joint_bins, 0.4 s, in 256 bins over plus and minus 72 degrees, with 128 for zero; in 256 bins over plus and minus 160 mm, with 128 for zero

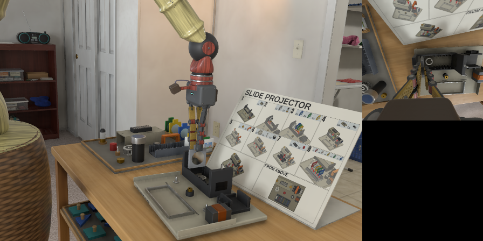R joints 24 21 28 91 0 40 -8, 561 -234 119, 0 -1 -100, -27 -96 1, 7. Torso joints 273. Base. Camera -126 -936 435, 64 73 -24, 76 -65 5

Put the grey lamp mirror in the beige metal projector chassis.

128 129 129 128 128 126 128 0 128 128 128 128
